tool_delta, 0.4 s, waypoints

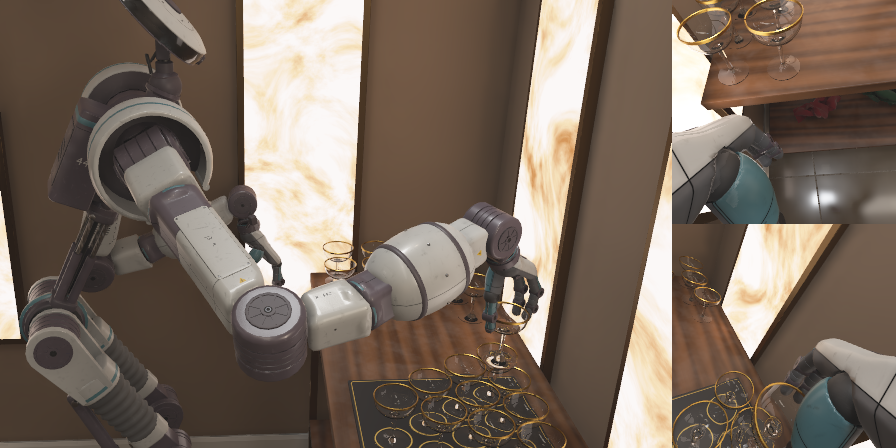R 367 733 1343, 0 100 1, 76 0 65, 74, tips 21 11 153, 30 106 155, 6 106 154. L -195 985 1907, -31 87 -39, -81 -46 -37, 119, tips 21 14 152, 30 -130 154, 6 -130 154. Base. Camera 1732, 1 38 93, 100 -4 0

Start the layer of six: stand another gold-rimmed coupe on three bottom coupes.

R419450504500499504485t501511500i499490500m500499500 L500500500500500500500i500500500m500500500
